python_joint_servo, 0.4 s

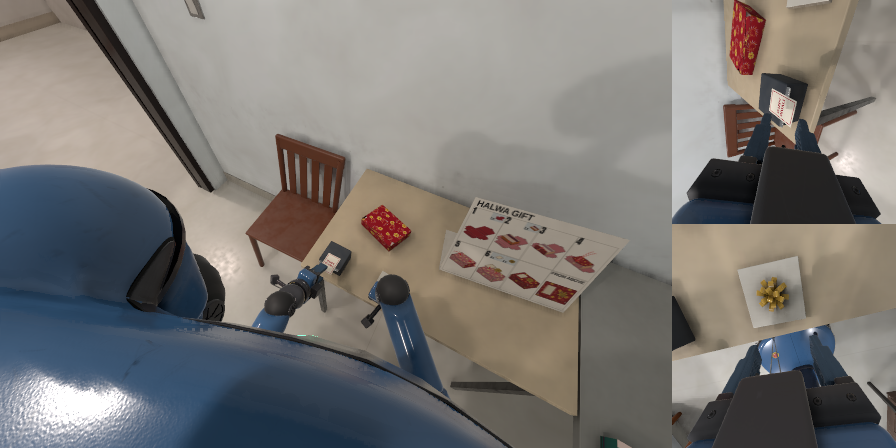R joints -41 -7 113 -7 -99 47, 348 -22 81, 16 -2 -99, -15 -99 0, 70. L joints 4 -42 125 14 -34 -108, 347 203 102, 76 -9 -64, -64 7 -76, 36. Torso joints 733. Base. Camera 93 29 866, 50 23 -84, 42 -91 0
right.servo_j([-0.707, -0.130, 1.969, -0.126, -1.728, 0.826])
right.gripper.move(0.070)
left.servo_j([0.063, -0.726, 2.176, 0.238, -0.600, -1.884])
left.gripper.move(0.036)
torso.move(0.733)
base.move(0.000, 0.000, 0.000)

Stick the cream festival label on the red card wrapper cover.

right.servo_j([-0.706, -0.129, 1.967, -0.125, -1.728, 0.826])
left.servo_j([0.039, -0.675, 2.111, 0.206, -0.582, -1.840])
